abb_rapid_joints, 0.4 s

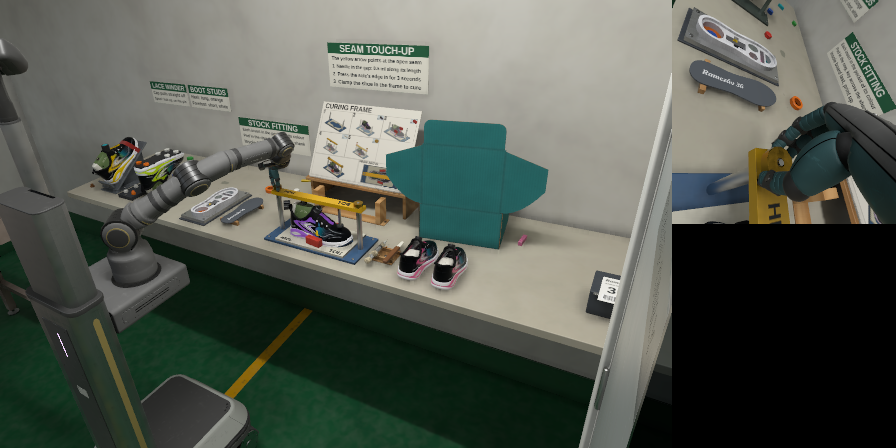R joints 52 56 51 49 -4 77 -75, 564 -180 182, 0 0 -100, 59 81 0, 22, tips 14 21 104, 18 55 105, 2 56 105. Torso joints 501. Base. Camera -683 -1275 922, 72 49 -48, 53 -84 -7
MoveAbsJ [52.4,55.6,50.9,49.3,-4.5,77.0,-74.6], vmax, fine, tool0;
g_MoveTo 21.8;
Set_thumb [13.7,21.3,104.2];
Set_index [18.3,55.4,104.9];
Set_middle [2.5,56.1,105.2];
Set_torso [501.4];
Set_base [0.0,0.0,0.0];

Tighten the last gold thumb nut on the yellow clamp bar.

MoveAbsJ [58.9,37.7,45.3,76.6,0.1,47.5,-46.2], vmax, fine, tool0;
g_MoveTo 4.9;
Set_thumb [17.1,55.3,88.2];
Set_index [16.6,34.6,96.8];
Set_middle [3.9,41.4,99.4];
Set_base [0.0,-0.2,0.0];
